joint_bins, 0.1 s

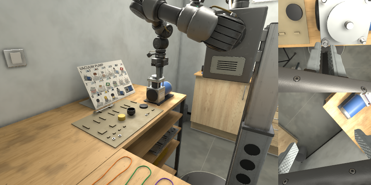R joints 169 37 -125 120 -83 60 -172, 338 -302 532, 0 0 -100, 53 85 1, 110. L joints 112 -3 -113 106 -61 15 2, 433 -8 201, 0 0 -100, -29 -96 0, 15. Torso joints 821. Base. Camera -8 886 444, 53 -78 -34, -83 -56 0

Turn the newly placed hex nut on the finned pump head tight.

128 128 128 128 128 128 128 255 124 128 133 126 121 127 172 35 128 128 128 128
